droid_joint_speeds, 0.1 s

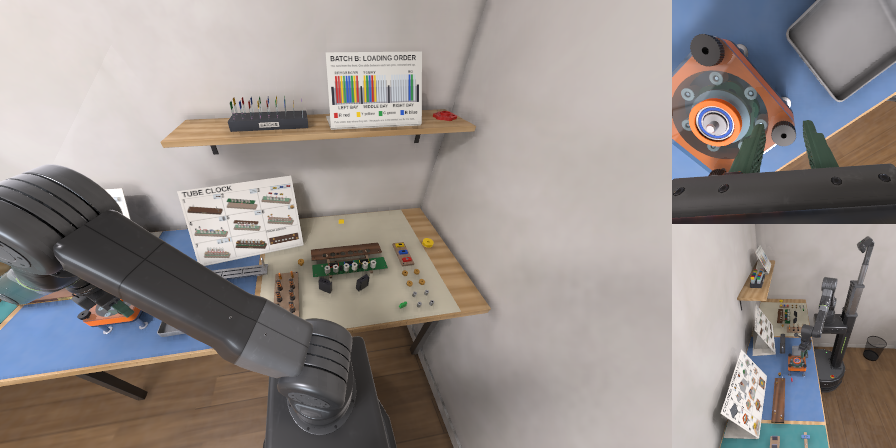R joints -70 53 66 0 61 105, 326 551 109, 0 0 -100, -57 -82 0, 40. Torso joints 495. Base. Head -9 41. Camera -86 -9 723, 74 -11 -66, -15 -99 0

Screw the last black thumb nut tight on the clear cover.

[0.00, 0.00, -0.01, 0.00, 0.02, -1.20, 0.63, 0.000, 0.000, 0.000, 0.00, 0.00, 0.00]
